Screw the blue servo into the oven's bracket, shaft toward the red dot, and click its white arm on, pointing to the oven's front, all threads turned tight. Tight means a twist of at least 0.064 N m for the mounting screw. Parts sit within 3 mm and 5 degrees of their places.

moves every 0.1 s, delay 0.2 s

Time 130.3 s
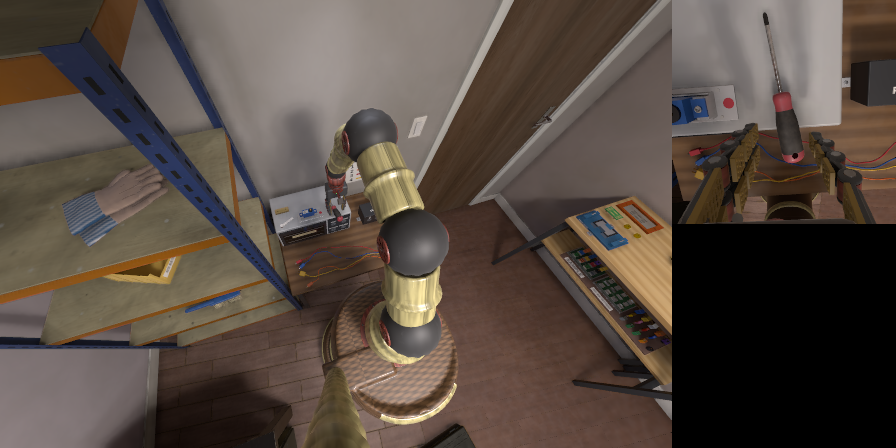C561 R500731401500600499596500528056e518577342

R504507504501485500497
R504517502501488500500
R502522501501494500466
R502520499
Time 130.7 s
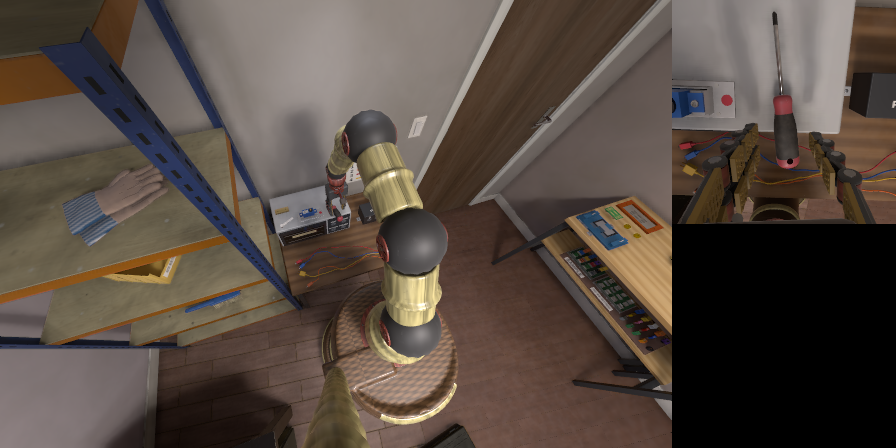C561 R500735403500600500591500542056e518580344

R501512500
R501505499
hold
hold
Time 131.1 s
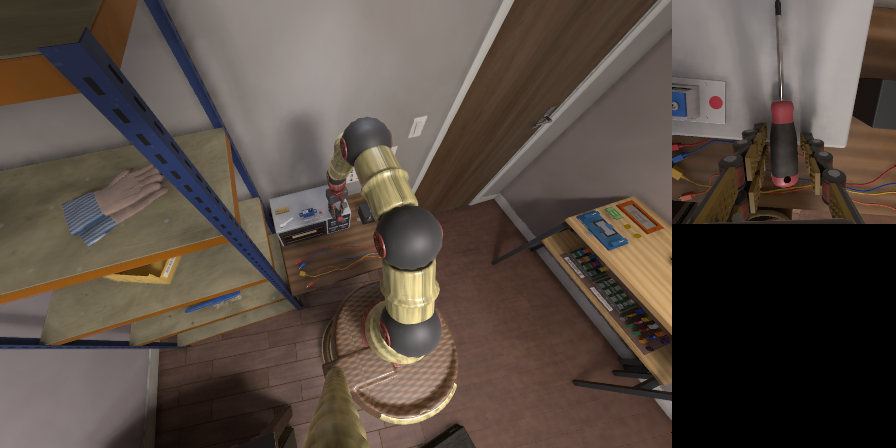C561 R501742402501600500590500543031e517585346

hold
hold
hold
R501498499
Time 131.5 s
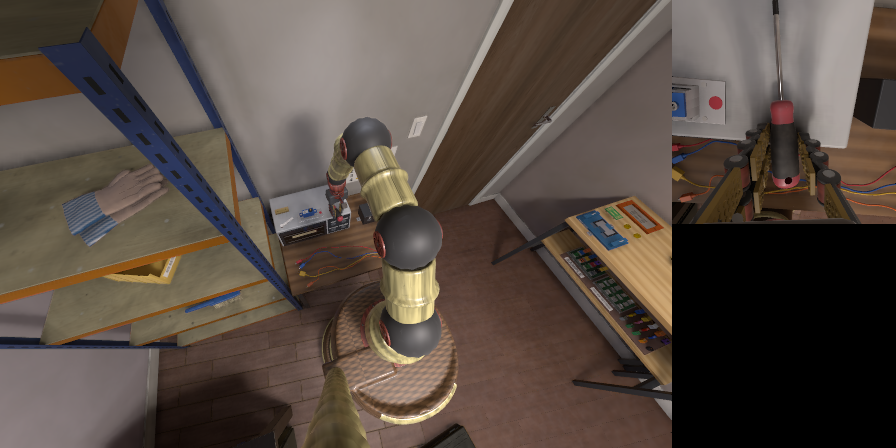C561 R500742403501600500590499543030e517585346

R501497499
hold
hold
hold
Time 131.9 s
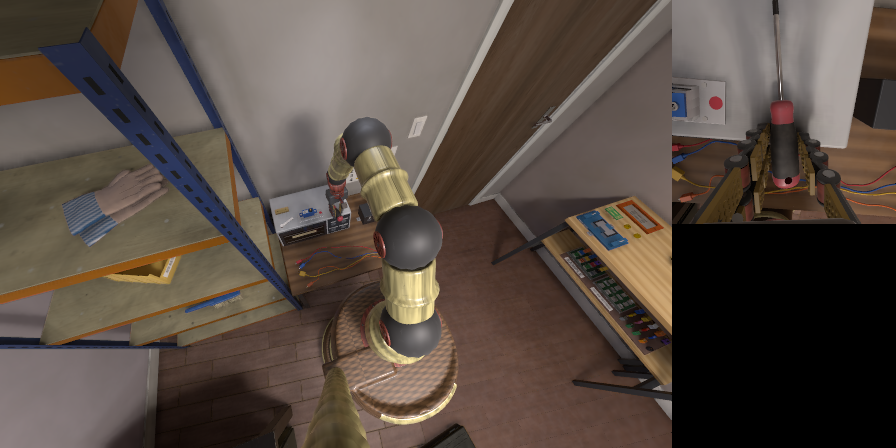C561 R501742403500600500590499543030e517585346

R501490499
R501480499
R500464500500498500500
R498456501500494500500
R489461511500481500500
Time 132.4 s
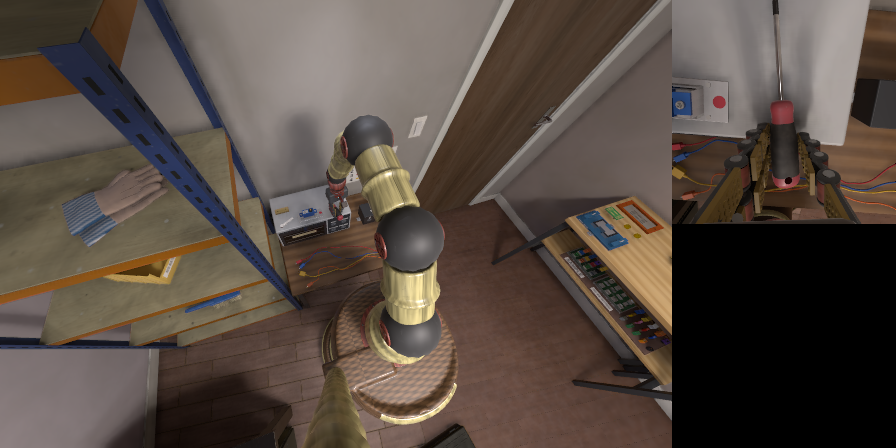C561 R501736402500600500590499544030e518579343

R481477518499468500500
R476491525499461500500
R475498526499459500500
R475499524500459500500
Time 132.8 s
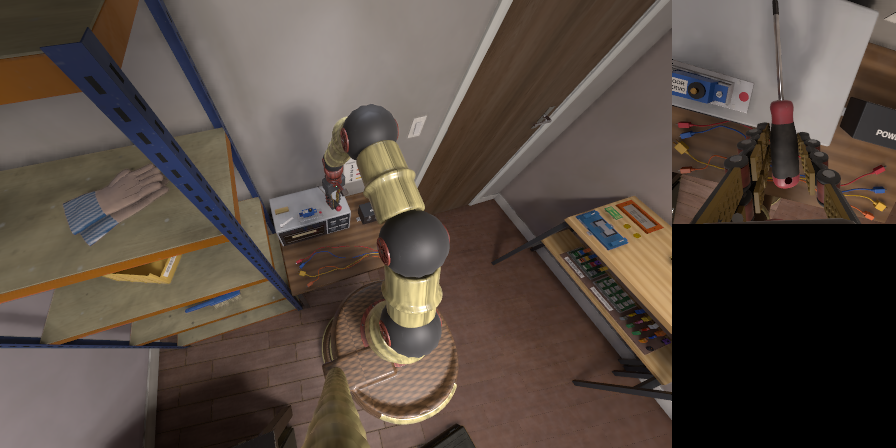C561 R494723409500600500571500571030e515576343

R476497523501459501500
R476497522501459501500
R476498523501459501500
R478505522500460501500
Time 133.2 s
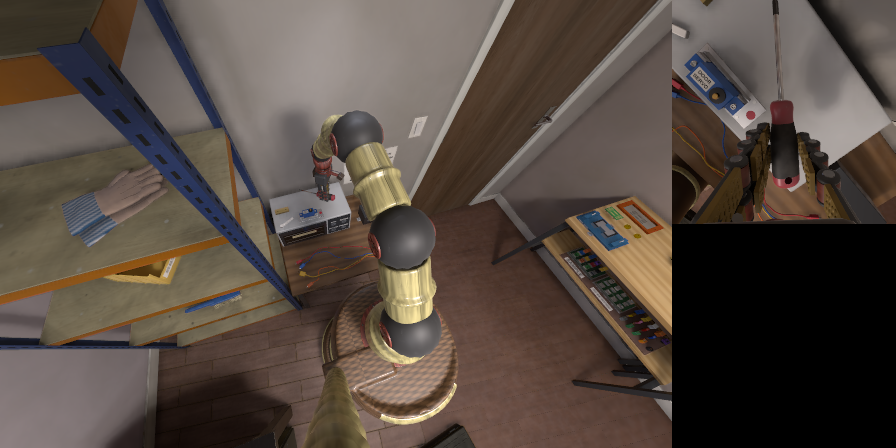C561 R482723420501600500510500599030e510583346

R480512521500464501500
R487524513500476501500
R494531506501489501500
R500530500
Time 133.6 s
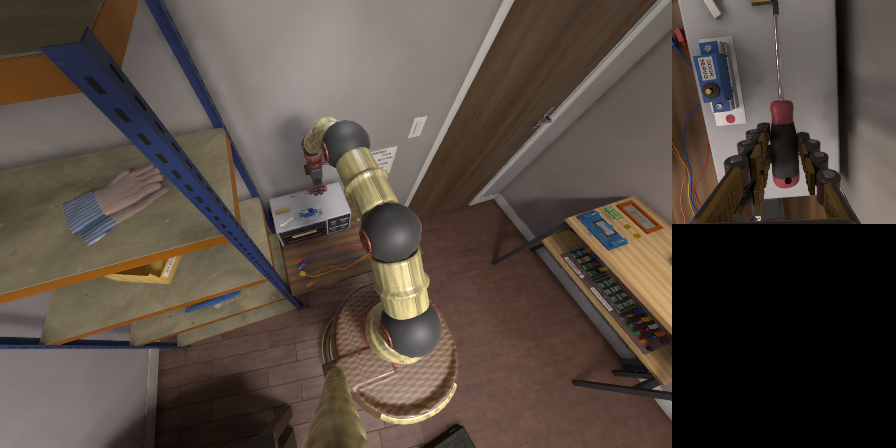C561 R474727428501600499464501593030e505594352

R502523499
R502515499501500500500
R502510499
R501504499
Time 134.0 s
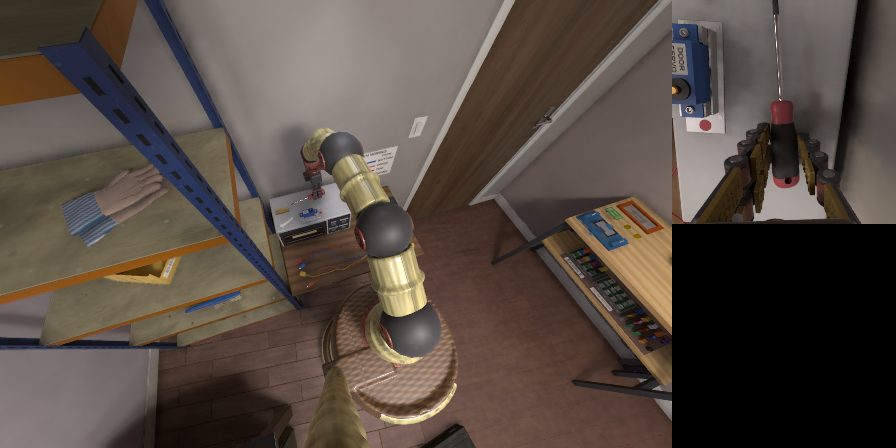C561 R473739428500600500459500591030e504602354

hold
hold
hold
hold
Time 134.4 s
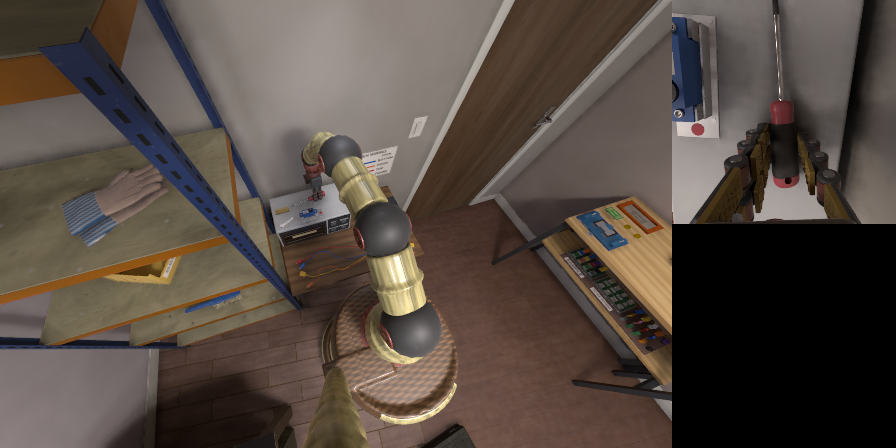C561 R473742429501600500459500591030e504603354

R502498499
hold
R502498498
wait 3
R501498499500500500520
hold
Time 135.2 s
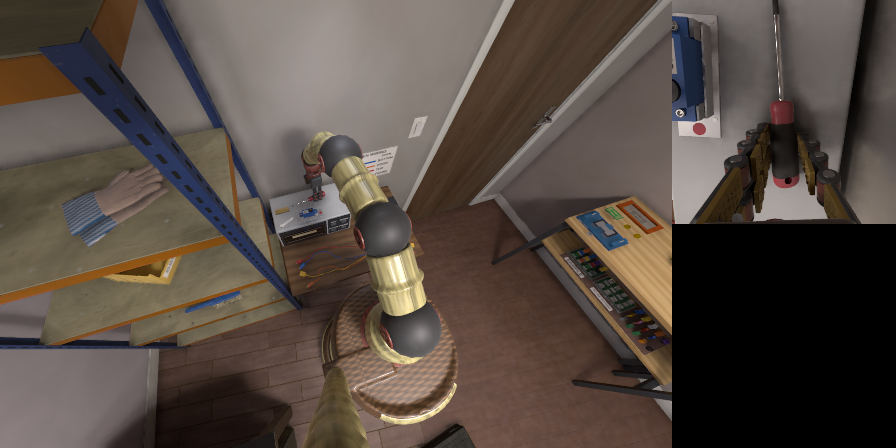C561 R473742428501600500459500591030e504603354

hold
hold
R502498499
hold
hold
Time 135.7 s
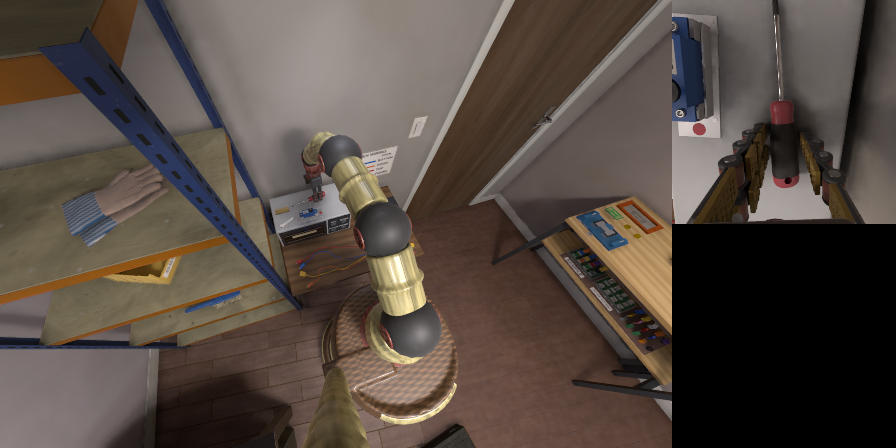C561 R473742428501600500459500591045e504603354

hold
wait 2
R501492499
R501482499
R499468497
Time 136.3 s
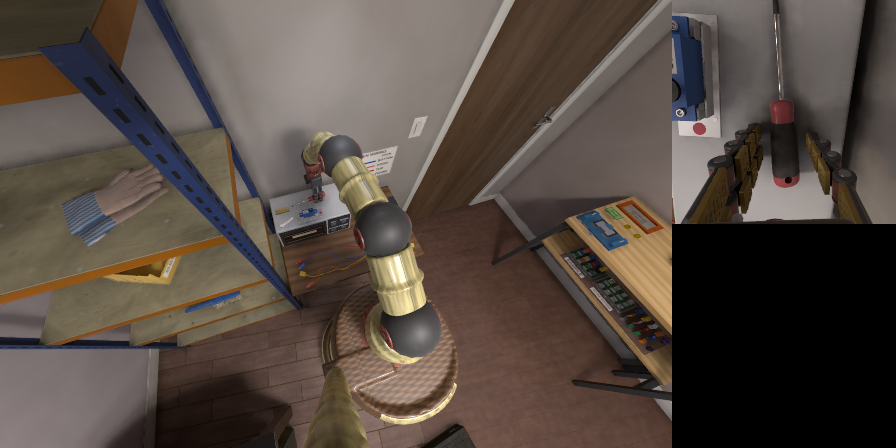C561 R473741428501600500459500591050e504602354

R495457492500499500500
R485460483500496501484
R472478468499493501500
R462495458499491500500
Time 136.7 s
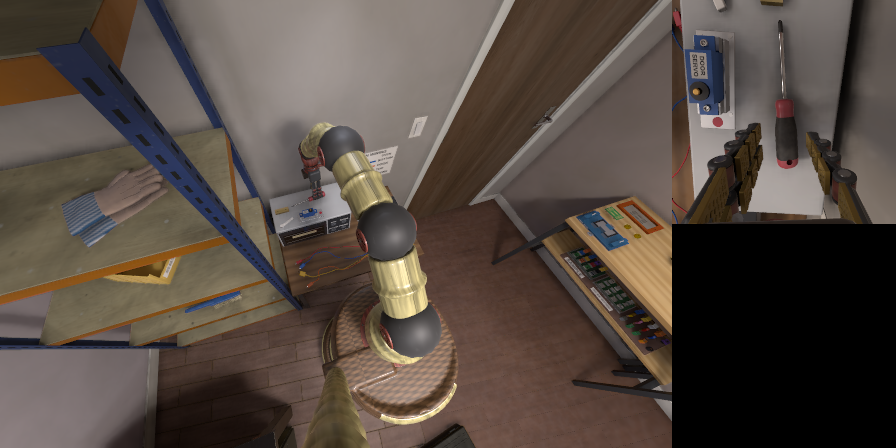C561 R470726425500600501457499590050e503590349

R458499456500491500500
R459498456499491500500
R461498455499490501500
R461498456499490501500
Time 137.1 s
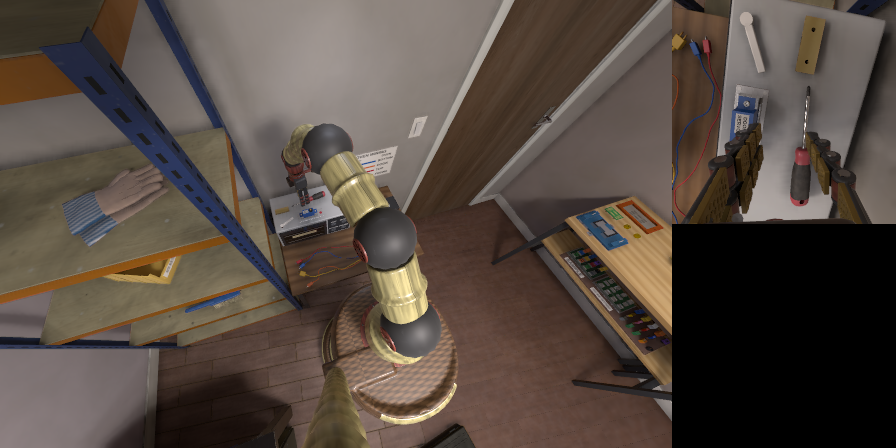C561 R454725407501600501446500584043e494585340

R461498456499491501500
R465504460499492501500
R472513469500493501500
R483519481500496501500
